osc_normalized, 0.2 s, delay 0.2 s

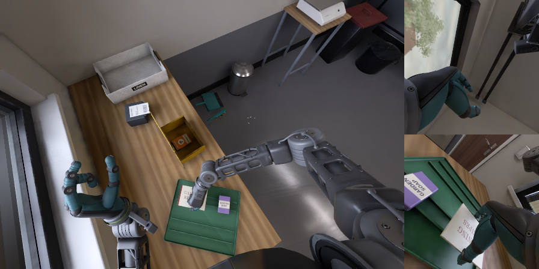R 236 14 61, 18 29 -94, -85 53 1, 63, tips 15 -7 124, 15 99 125, 6 43 66, -10 42 58. L 346 147 595, 71 -46 54, 12 -67 -73, 25, tips 15 -19 124, 16 -75 126, 6 -44 74, -10 -40 66. Base. Head -22 68. Camera 213 -21 897, 35 -14 -93, -37 -93 0

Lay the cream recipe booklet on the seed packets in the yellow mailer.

[0.001, 0.003, 0.027, 0.000, 0.000, 0.000, -0.01, 0.000, 0.000, 0.000, 0.000, 0.000, 0.000, 0.000, 0.003, -0.006, 0.000, 0.006, -0.007, 0.000, 0.000, 0.000, 0.000, 0.000, 0.000, 0.49, 0.000, 0.000, 0.000, 0.000, 0.000, 0.000, 0.000, 0.000, 0.000, 0.000, 0.000, 0.000, 0.000, 0.000, 0.000, 0.000, 0.000]
